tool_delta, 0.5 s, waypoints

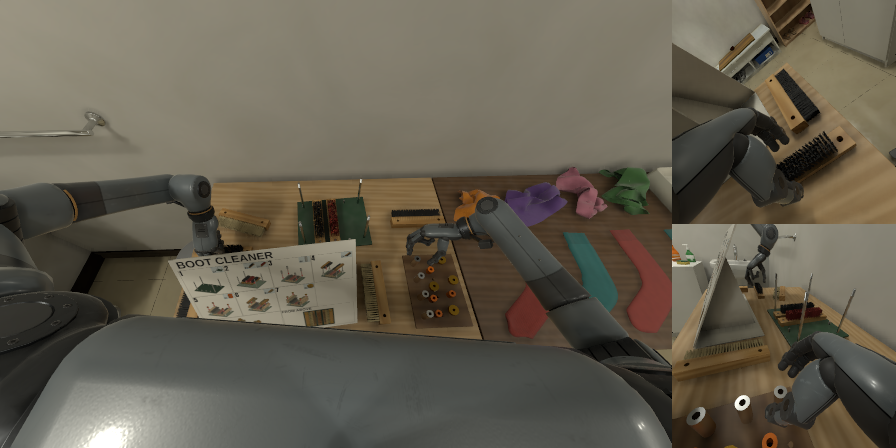R 263 661 268, -29 85 -44, -83 0 55, 49, tips 17 14 124, 26 79 125, 6 79 125, -13 40 67. L -389 676 305, -1 98 17, -4 -17 98, 56, tips 16 -11 123, 27 -83 124, 6 -83 124, -13 -40 66. Base. Head 4 60. Camera 741, 0 87 50, 100 0 0

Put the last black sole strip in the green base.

R500500500500500500501t500500500i500500500m500500500r500500499 L500496514500500500490t500493500i500505500m500505500r500500499
